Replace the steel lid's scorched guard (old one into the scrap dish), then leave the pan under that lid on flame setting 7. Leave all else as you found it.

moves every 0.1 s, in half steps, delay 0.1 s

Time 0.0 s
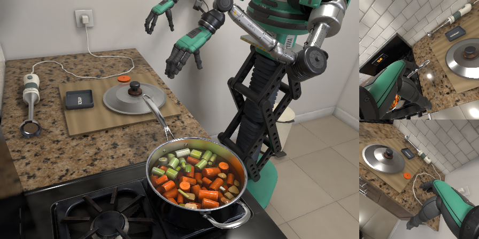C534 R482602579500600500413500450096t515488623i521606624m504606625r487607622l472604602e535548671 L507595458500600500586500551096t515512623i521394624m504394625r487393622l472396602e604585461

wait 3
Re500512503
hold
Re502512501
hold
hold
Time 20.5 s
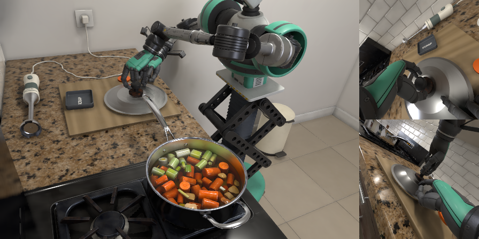C534 R472648527480589458462453420000t533579594i529611621m505540564r490537558l478538554e516620648 L462631498500600500582500557047t515485624i524422625m506422625r490459566l478460559e538567449

L501502498503610500500
L500500500503602500500
L498500499503590500500
L498502499503586500500e511534483
L500502500503586500500
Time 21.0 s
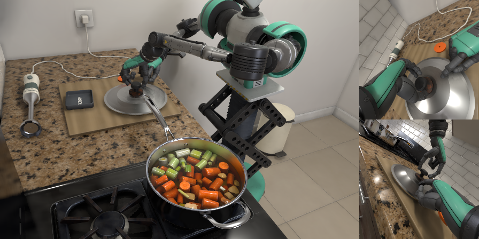C534 R472648527480589458462454420000t533579594i529611621m505540564r490537558l478538554e515620648 L463631498500600499591500458047t515485624i524422625m506422625r490459566l478460559e550574435

L499500502501586498500e481568507
Ri501495501 L498500499501592498500e464582524
L500502497500604500500t500499500i500501500m500501500
Ri500494502 L500502500500610500500t500498500
L500500500500612500500t501487499i500506500m500506499r500500499l500500499
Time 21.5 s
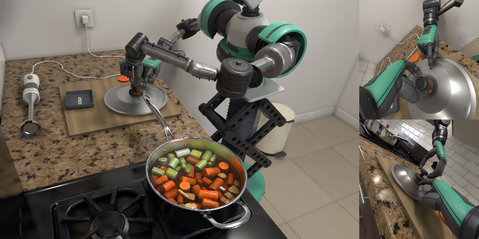C534 R472648527480589458461454420000t533579594i529611621m505540564r490537558l478538554e515621648 L463631497500600500526500403046t515484624i524422625m506423625r490459566l478460559e543590439

L500500500500612500500t500497500i500503500m500503500r499500500l500501500
L499500502500612500500t499502500i500504500m500504500e430476627
R499504502 L497498503498580499500i500504500m500504500r500500501
Ri500494502 L499496502497534500500t499502500i500504500m500504500
Ri499494502 L501500498497508500500i500504500m500504500
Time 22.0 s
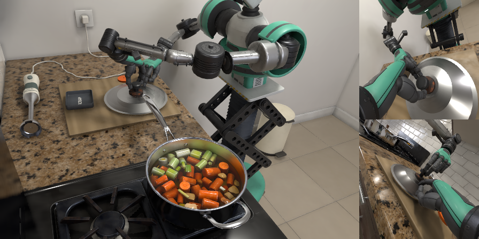C534 R471648528480589458462454420000t533579594i530611621m505540564r490537558l478538554e515620648 L463631498501600501443501418038t515482624i524429625m506429625r490460566l478461559e526588465

Lt500497500i500501500m501500500
Lt501481497i499508498m500506498r500500498l501499499
Lt503466490i498515496m499513495r500500497l501499497
Ri499493502 Lt504459484i498521493m499519492r500500497
L500498500500482500500t504461484r500500497l501500497
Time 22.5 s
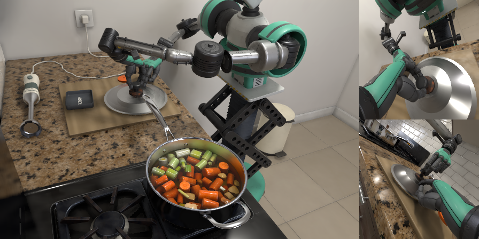C534 R472647527480589458462454420000t533579594i529610621m505540564r490537558l478538554e515620648 L463631497500600500442501419031t515478624i524430625m506432624r490460564l479460557e526588467

L500498500500456500500t505460483i497524492m499521491r500500497
L500498497500428500500t505460484r500500497l500500498e543512411
L500498494499406502500t505462485i497522493m500520492r500500497l500500498
L500500494500392500500t504465487i497521494m501518493l500500498
L501500493500388500500t504468489i497519495m500516494r500499497l500499498e573494410
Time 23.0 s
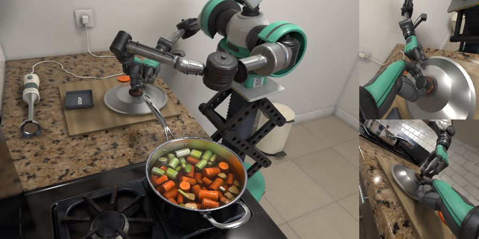C534 R472647527480589458462453420000t533579594i529610621m505540564r490537558l478538554e515620648 L462631497500600499497499400031t515477624i524430625m506432625r490460559l479460554e534591450

L502500494500392500500t503472491i497516496m499514495l500499498
L502500494502400501500t503475493i498515496m500513496
Ri499493503 L502500494500404500500t503477494m500512496r499499499l500499499
L504502495500406500500t503478494i499514496e525452482
L503502497499406502500m500512496r499499499e508462496
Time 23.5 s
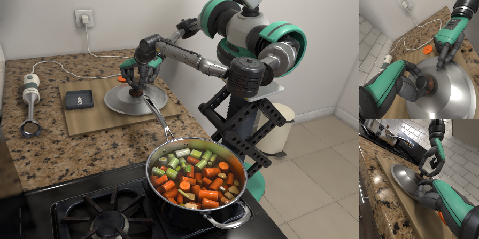C534 R472648527480589458462454420000t533579594i529610621m505540564r490537558l478538554e515620648 L463631496500600500580500440031t515478624i524430625m506432625r490458557l478459551e550586433

L504502498497404500500t503476493i498515496r500498499
L504502498498400499500t504470490i497518495m499516494
L504502498498396499500t504468489
L503500500498390499500i497519494
L503500500498388499500e436484569
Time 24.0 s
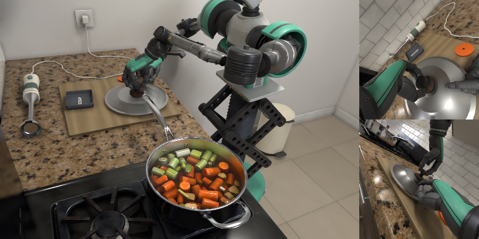C534 R472647527480588458462453420000t533579594i529610622m505540564r490537558l478538554e515620648 L464631496500600501599500517031t515478624i524430625m506432625r490457556l478459551e546578437

Ri498494502 L502500501497388497500
L502500501497388497500t503470490i498518495m500515494
L502502504497390497500e446490593
Ri498494502 L502502504497390497500t503472491i498516495m500513495e456460602
L500500506497388497500t503473492i497515496e463476600
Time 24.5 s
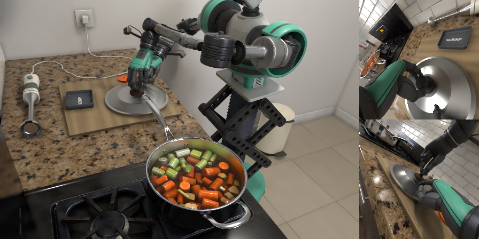C534 R472647527480588458462453420000t533579594i529609622m505540564r490537558l478538554e515620648 L464631496499600501526499596031t515478624i525431625m506432625r490457556l478459551e531576457

L499500504498388499500m500512496e467504592
L499502504500392497500t503474492e478498591
L499502504500408497500e485486589
L499502504498428499500t503478494i498513497m500511496e491492576
L499500504500456500500t501491499i499506499m500505499
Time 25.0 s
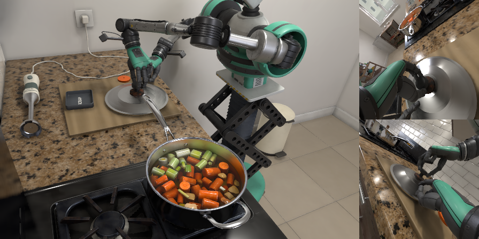C534 R472647527480588458462453420000t533579594i529609622m505540564r490537558l478538554e515620648 L464631497501600500442500582031t515478624i524430625m506432625r490457556l478459551e524572482

L497500503t499500500i500500499m500499500
Ri499495501 Lt499501500i500499500
Lt499501500i500499500m500499500
Lt499502500i500498500m500498500
Lt500503500i500497500m500497500
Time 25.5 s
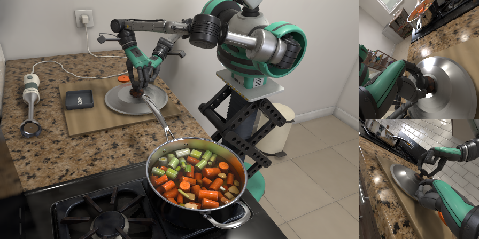C534 R472647527480588458462453420000t533579594i528609621m505540564r490537558l478538554e515620648 L464631497500600500427500569036t515480624i524428626m506430625r490457556l478459551e523573487

Ri500494502 Lm500497500
L500500500500502500500m500497500r500501502l500501501
L500502497500536500500t500503500i500497500m500495500r500502505l501503503
Re500502497 L500502494500582500500t500502500r500501504l501502505e513478435
L500498494500606500500r500503504e518494408
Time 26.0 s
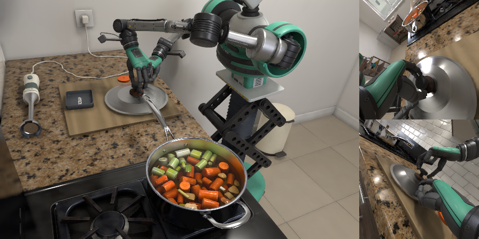C534 R472647527480588458462453420000t533579594i529609621m505540564r490537558l478538554e515620648 L464631497501600500442501582045t515484624i524424625m506424625r490458559l479461553e524571485

L498496496502610501500r500502504l500500502e523494407
L497498497502610501500l500500502
L497498500502610501500r500500502
L499500502500610500500r500500502l500500502
Ri500494503 L499500502500610500500
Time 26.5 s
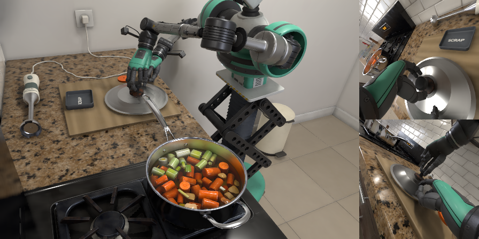C534 R472647527480588458462453420000t533579594i528609621m505540564r490537558l478538554e516620648 L463631497500600500541500591047t515485624i524423625m506423625r490460564l478461557e531567462

L500502503500610500500r500500502l501500502
Ri500494502 L502502501501610498500e560508420
Ri500495502 L503502500501612498500
L501500498503610500500e554520439
L501502498503602500500
